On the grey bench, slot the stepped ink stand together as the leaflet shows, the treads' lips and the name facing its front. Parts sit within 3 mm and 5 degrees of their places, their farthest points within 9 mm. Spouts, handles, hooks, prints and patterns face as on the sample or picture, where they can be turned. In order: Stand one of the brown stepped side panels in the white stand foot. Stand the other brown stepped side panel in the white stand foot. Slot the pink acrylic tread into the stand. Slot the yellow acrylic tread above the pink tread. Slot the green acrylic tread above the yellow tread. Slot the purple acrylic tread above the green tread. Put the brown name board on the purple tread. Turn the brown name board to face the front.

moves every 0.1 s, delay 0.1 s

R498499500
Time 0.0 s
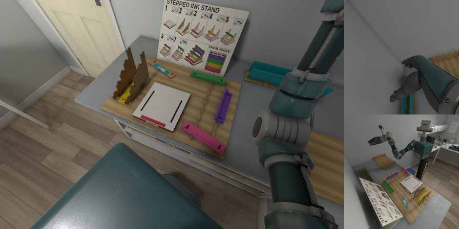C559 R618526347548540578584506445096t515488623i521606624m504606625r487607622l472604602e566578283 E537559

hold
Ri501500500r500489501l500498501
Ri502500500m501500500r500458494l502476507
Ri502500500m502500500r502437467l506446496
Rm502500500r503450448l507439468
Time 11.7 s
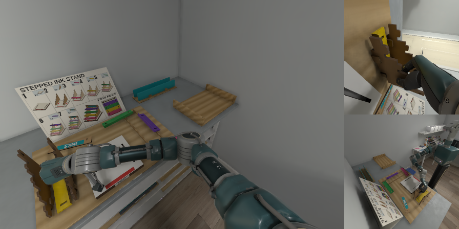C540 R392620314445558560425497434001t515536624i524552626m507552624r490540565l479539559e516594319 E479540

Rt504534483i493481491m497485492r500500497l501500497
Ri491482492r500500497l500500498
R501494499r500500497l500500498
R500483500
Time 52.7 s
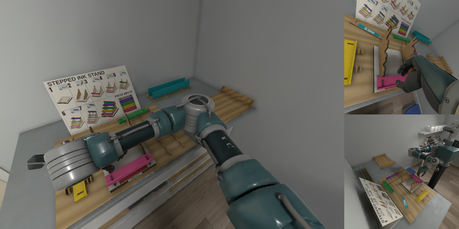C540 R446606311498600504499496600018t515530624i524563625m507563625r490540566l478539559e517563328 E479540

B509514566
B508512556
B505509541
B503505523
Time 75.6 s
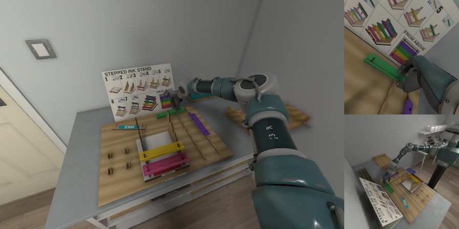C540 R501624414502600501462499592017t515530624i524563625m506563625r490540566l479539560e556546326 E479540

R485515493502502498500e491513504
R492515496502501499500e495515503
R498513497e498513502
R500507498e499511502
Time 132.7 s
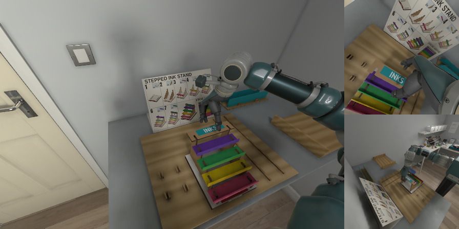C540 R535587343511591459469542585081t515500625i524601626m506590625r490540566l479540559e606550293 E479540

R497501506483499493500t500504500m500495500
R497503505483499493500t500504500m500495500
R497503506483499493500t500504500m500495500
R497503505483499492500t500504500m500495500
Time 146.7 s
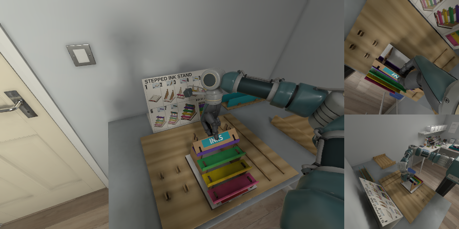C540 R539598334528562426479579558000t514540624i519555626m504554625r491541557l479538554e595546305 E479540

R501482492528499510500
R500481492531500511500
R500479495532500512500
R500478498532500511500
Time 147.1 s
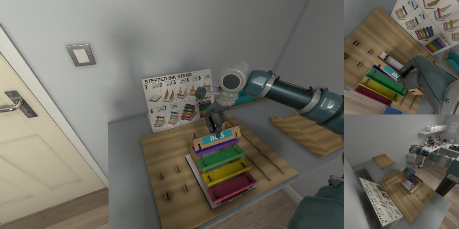C540 R539592334517589457470546583000t514540623i519556626m504554625r491541557l479538554e607550292 E479540

R499479502529500510500
R497483506525499509500
R496489511518499507500
R496495513512500505500
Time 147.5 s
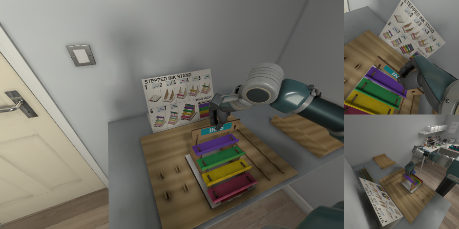C540 R538584337504600495465507593000t515540623i519556626m504554625r491541557l479538554e614557278 E479540

R497498509507500503500
R498499503503500501500
hold
hold
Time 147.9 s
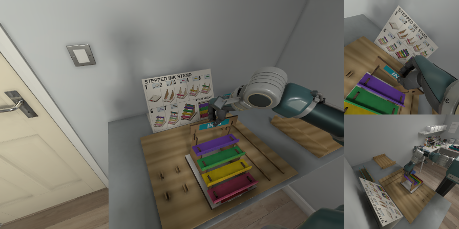C540 R538583341501600503465497594000t515540623i519556626m504554625r491541557l479538554e615558275 E479540

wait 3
R499501498501498501500
R500502499502495502500
R500503498503493503500e504511486
R501502499503492504500
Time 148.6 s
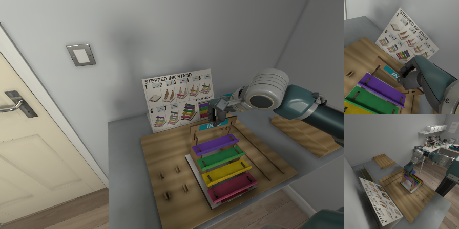C540 R538584341500600504462496592000t515540623i519556626m504554625r491541557l479538554e616559274 E479540

R500501499502493503500
R500501499502495502500
hold
hold
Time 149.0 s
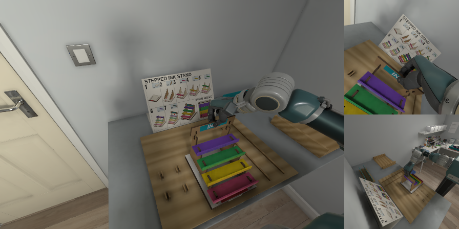C540 R538585341495600507453491588000t515540623i519556626m504554625r491541557l479538554e617562270 E479540

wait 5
R500503498500500501500
R501508498501500502500
R501512498
R500513498
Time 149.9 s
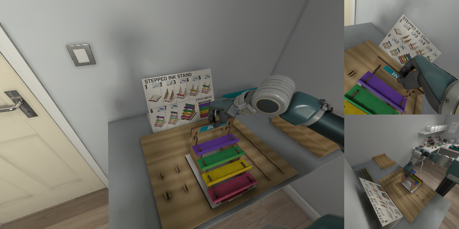C540 R538586341493599508453490588000t515540623i519556626m504554625r491541557l479538554e618563268 E479540

R499513499
R499513500e499506498
R499512499e500506497
R499510499
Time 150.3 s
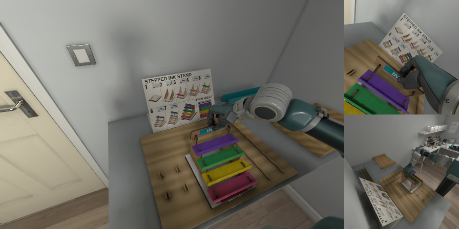C540 R538590341493599509453489588000t515540623i519556626m504554624r491541557l479538554e618564267 E479540

R499507499
hold
hold
hold
hold
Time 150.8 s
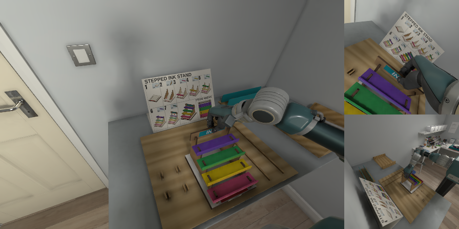C540 R538592341493599509453489588000t515540623i519556626m504554624r491541557l479538554e618565266 E479540

R499506499499499500500
R499510499
R499512499499499500500
R498510498
R498510498
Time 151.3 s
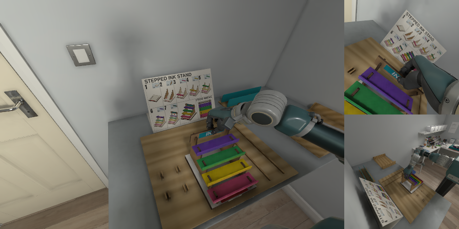C540 R538595341493599508452490587000t515540623i519556626m504554625r491541557l479538554e618565265 E479540

R499510499
R499507499
hold
R499505499499500500500
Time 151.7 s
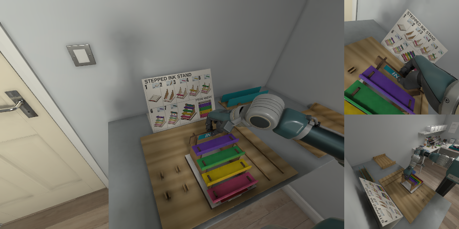C540 R538597341492599508452489587000t515540623i519556626m504554624r491541557l479538554e618565265 E479540

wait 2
R499504499t502517493i500490496m501492496
R499503499t499500500i500499500m500499500
R499502499t500499500i500501500m500501500
R499500499t500499500i500501500m499501500
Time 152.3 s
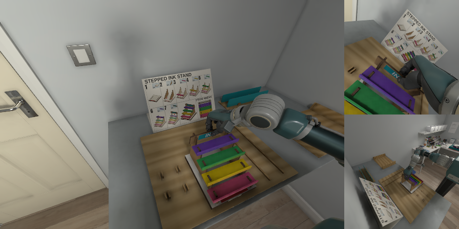C540 R538597341492599508452489587000t515540623i519556626m504554625r491541557l479538554e618565265 E479540

R499496498t500499500i499502500m500502500
R499490498t500498500i499502500m500502500
R499481499t500491500i501508499m501509500r500499502l500500502
R500472498t501486500i503512499m501514500r499501504
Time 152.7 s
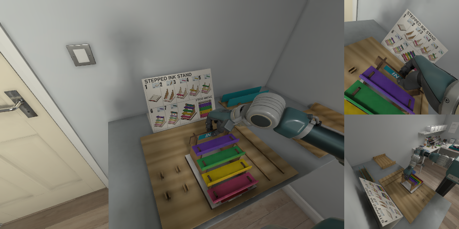C540 R538597340492599507452490587005t514538624i519559626m503557625r491541557l479538554e618565265 E479540

R501465493t501482500i504516499m502518500r500500505
R503463487t500482500i503517500m502518500r500499504l500500502
R507466478t500482500i502517500m501518500r500498503e501509493
R510472471t500486500i501513500m501513500r500500502l500500502
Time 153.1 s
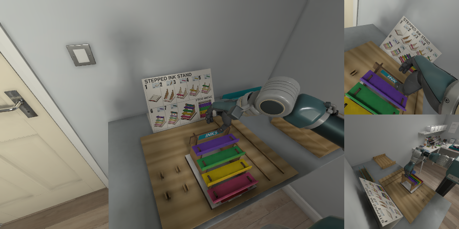C540 R539583338492599508452489587042t515519624i522576625m505576625r491540562l479538557e618564266 E479540

R509479472r500500502
R506485479
R502492489r500500502l500501501
hold
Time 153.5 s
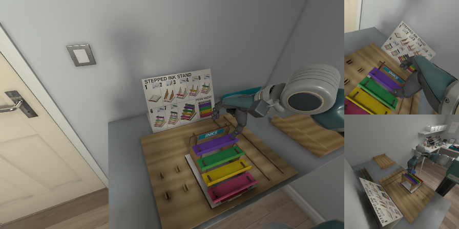C540 R542574329492599508453489587068t515505624i523589625m506589625r491540565l479538558e618568263 E479540

hold
hold
hold
hold
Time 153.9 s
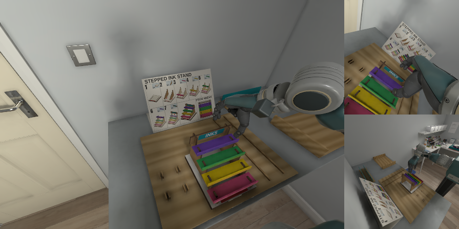C540 R543573328492599508452490587069t515505624i523589625m506589625r491540566l479539559e618568262 E479540

hold
hold
hold
hold
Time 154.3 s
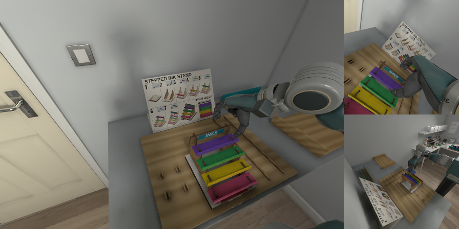C540 R543573328492599508452490587069t515505624i523589625m506589625r491540566l479539559e618568262 E479540

hold
hold
